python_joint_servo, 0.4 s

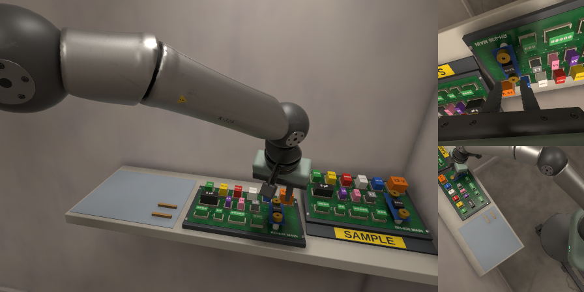R joints 31 57 21 57 5 49 127, 771 -192 85, 42 23 -88, -48 87 0, 30. Torso joints 509. Base. Camera 323 -486 401, 61 70 -37, 77 -63 6
arm.servo_j([0.533, 0.994, 0.369, 0.987, 0.091, 0.863, 2.210])
arm.gripper.move(0.030)
torso.move(0.509)
base.move(0.000, 0.000, 0.000)

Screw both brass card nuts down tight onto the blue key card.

arm.servo_j([0.512, 1.162, 0.440, 0.736, 0.078, 1.051, 1.971])
